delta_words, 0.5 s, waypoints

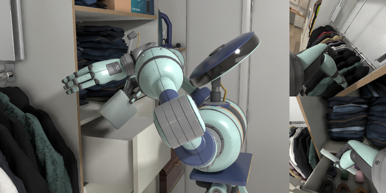R -59 234 1210, -36 77 -52, -90 -13 43, 2, tips 16 38 124, 21 55 125, 5 55 125, -12 53 121. L -190 130 994, -77 41 49, 54 -1 84, 96, tips 15 12 123, 21 -106 124, 4 -106 125, -13 -107 122. Camera 291, 0 18 98, 100 1 0

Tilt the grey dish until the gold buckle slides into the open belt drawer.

R left 5 down 35 away 10 tipnear 19 cw 1 tipright 12 close 2t502534483i498475487m500496499r501495498 L right 0 tipaway 0
